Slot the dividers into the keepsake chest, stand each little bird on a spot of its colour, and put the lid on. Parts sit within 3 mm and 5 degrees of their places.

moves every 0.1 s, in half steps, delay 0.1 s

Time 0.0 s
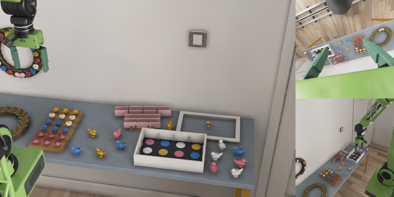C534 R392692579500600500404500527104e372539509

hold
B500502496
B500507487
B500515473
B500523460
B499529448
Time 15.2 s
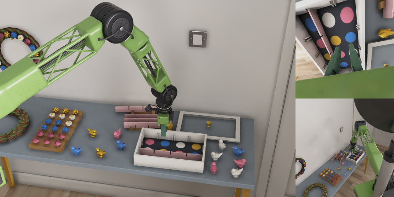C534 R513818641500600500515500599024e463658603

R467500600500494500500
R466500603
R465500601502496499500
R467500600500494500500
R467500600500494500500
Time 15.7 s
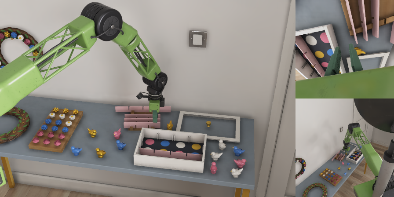C534 R504818668500600500510500600024e452664619

R467500600
R467500600502496499500
R467502600502494499500
R467502600500494500500
R469500593500496500500
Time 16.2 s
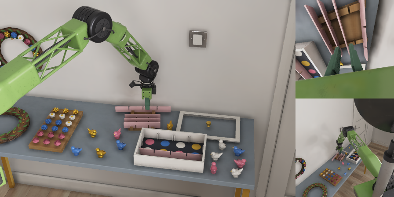C534 R494818696500600500505500600024e441674633

R474502583
R481506555502498499500
R491514529
R498508511
hold
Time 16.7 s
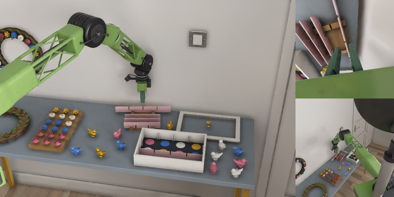C534 R490820709500600500504500600024e436682639

R498500501
hold
hold
hold
R502510499
R502524499
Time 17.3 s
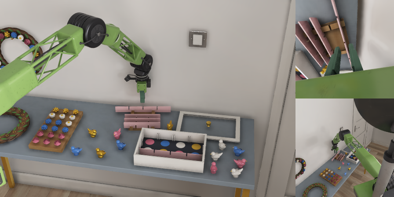C534 R490821709501600500504500600024e436682639

R499542498
R499550498498498501500
R500550500
R500544500
R500530500
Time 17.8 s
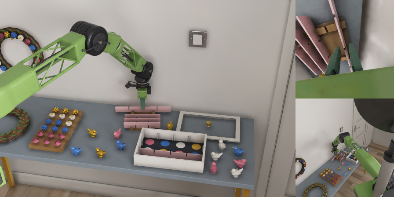C534 R490833709500600499503501600024e437693640

R500518500
R500510500
hold
R500498500502500499476
hold
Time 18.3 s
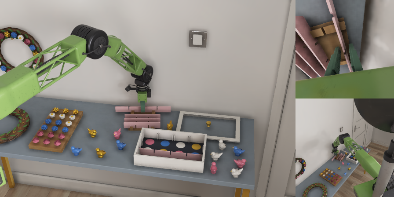C534 R489836709500600500503500600024e437695640

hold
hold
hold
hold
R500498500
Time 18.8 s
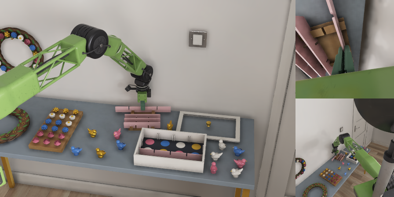C534 R489835709500600500503500600003e437695640

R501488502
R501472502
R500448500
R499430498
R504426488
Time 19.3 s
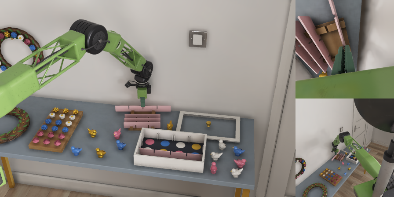C534 R490825709501600501503499600003e436686639

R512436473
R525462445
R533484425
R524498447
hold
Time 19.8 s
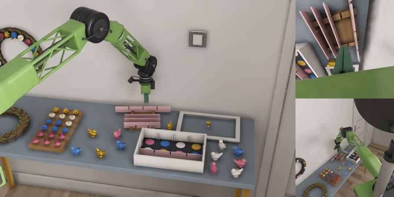C534 R496816696500600501503499600000e442672632

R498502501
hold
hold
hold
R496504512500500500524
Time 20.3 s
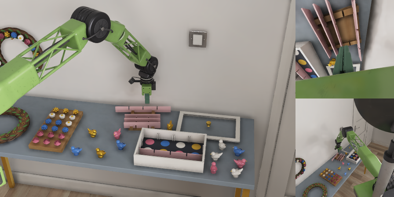C534 R495816696500600500503500600000e442673632

R490508525
R479516543
R475518555
R479516548
R486512532
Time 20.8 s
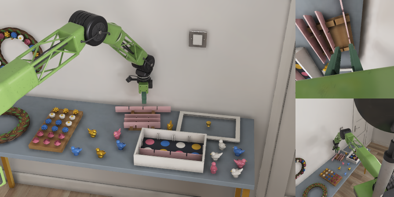C534 R490820707500600500503500600024e437680638

R493504515
hold
R501500502
hold
R500502500
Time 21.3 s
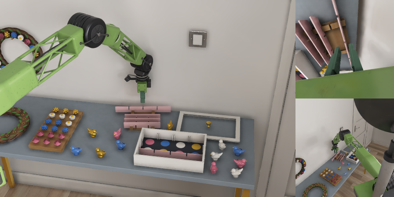C534 R490820709500600500503500600024e436682639

R499512498
R500522500
R500538500498502501500
R498550501
R501552502
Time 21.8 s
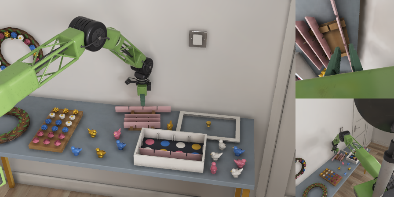C534 R489828709500600499504501600024e437689640

R500544500
R500530500
R500518500
R500508500
R500502500
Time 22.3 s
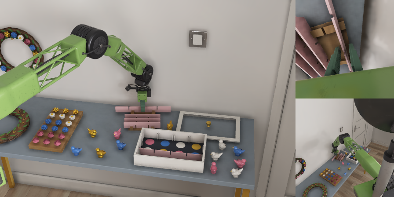C534 R489835709500600499504501600024e437695640

R500500500500500500476
hold
hold
hold
hold
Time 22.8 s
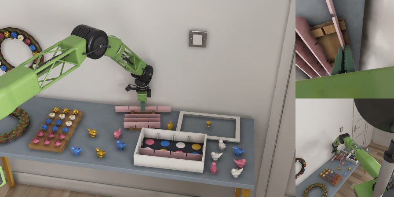C534 R490835709500600499504501600004e437696640

hold
R500496500
R500486500
R500470500
R500448500
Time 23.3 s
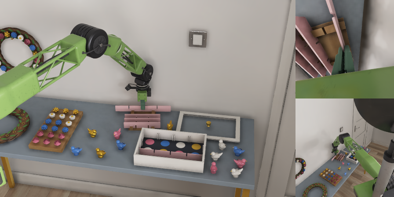C534 R490832709500600500504500600003e437693640

R501432497
R504426488
R512436473
R524462447
R536486420
